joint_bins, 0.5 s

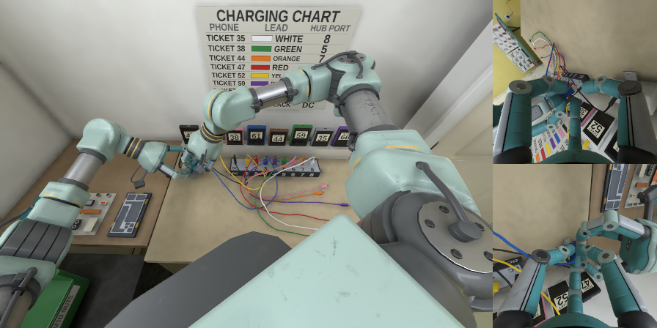R joints 91 46 -100 120 91 -65 73, 491 -113 141, 29 38 -88, 84 33 42, 0, tips 0 -8 146, 6 4 146, -7 5 146. L joints 63 5 -56 56 137 -110 -45, 503 -95 112, -44 -65 -62, 35 51 -78, 24, tips 0 20 132, 17 -10 133, -18 -10 133. Torso joints 487. Base. Head -33 50. Camera 92 -44 598, 54 -35 -77, -54 -84 0

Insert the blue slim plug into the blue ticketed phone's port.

185 138 116 129 193 82 204 0 128 128 128 127 128 127 128 127 127 133 136 126 131 130 121 131 42 128 128 128 128 128 128 128 128 128 128 128 128 128 128 128
